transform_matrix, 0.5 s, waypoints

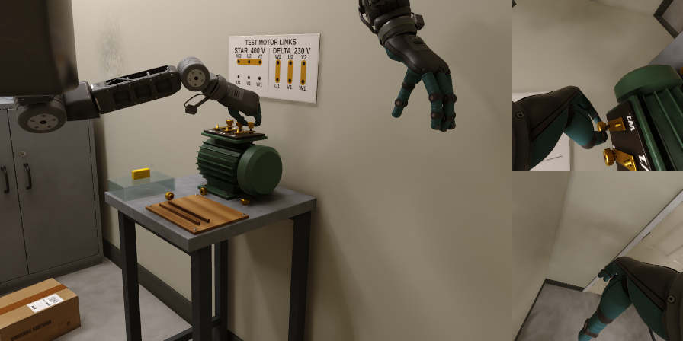R 629 -67 277, 3 3 -100, -7 -100 -3, 96, tips 15 -12 123, 21 106 124, 4 106 125, -13 107 122. L 570 457 194, 56 54 -63, -70 71 -2, 8, tips 17 -30 124, 16 -60 125, 6 -45 63, -10 -43 56. Base. Camera 31 -580 370, 46 85 -26, 88 -47 2
right matrix: 0.997 -0.069 0.034 0.629 -0.070 -0.997 0.028 -0.067 0.032 -0.030 -0.999 0.277; gripper: 0.096; thumb: 0.015 -0.012 0.123; index: 0.021 0.106 0.124; middle: 0.004 0.106 0.125; ring: -0.013 0.107 0.122
left matrix: -0.440 -0.703 0.558 0.570 -0.453 0.711 0.538 0.457 -0.775 -0.016 -0.632 0.194; gripper: 0.008; thumb: 0.017 -0.030 0.124; index: 0.016 -0.060 0.125; middle: 0.006 -0.045 0.063; ring: -0.010 -0.043 0.056
base: 0.000 0.000 0.000

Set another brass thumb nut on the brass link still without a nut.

right matrix: 0.997 -0.069 0.034 0.629 -0.070 -0.997 0.028 -0.067 0.032 -0.030 -0.999 0.276
left matrix: -0.441 -0.703 0.558 0.570 -0.453 0.711 0.538 0.457 -0.775 -0.016 -0.632 0.188; gripper: 0.006; thumb: 0.016 -0.029 0.124; index: 0.016 -0.061 0.125; middle: 0.006 -0.045 0.062; ring: -0.010 -0.041 0.057
